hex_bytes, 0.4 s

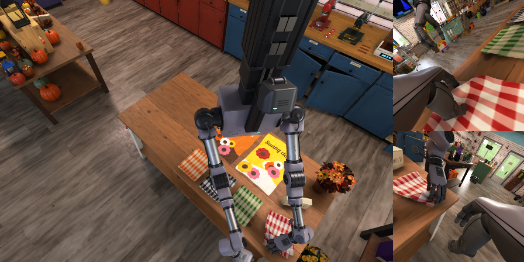R 269 1381 108, 9 98 15, 87 0 -50, 40, tips 15 19 125, 23 74 126, 5 74 125, -13 75 122, -34 76 110. L 486 1476 181, -6 99 9, 92 2 40, 42, tips 15 -31 124, 23 -71 125, 5 -105 125, -16 -105 121, -39 -99 105. Base. Camera 1494, 0 83 56, 100 0 0

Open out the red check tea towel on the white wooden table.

8008008008008008009488008008008008008008008008008008008008008008007EF7F87DD7F87ED8008F88008008008008008008008008007FD7DA800800800800800800800
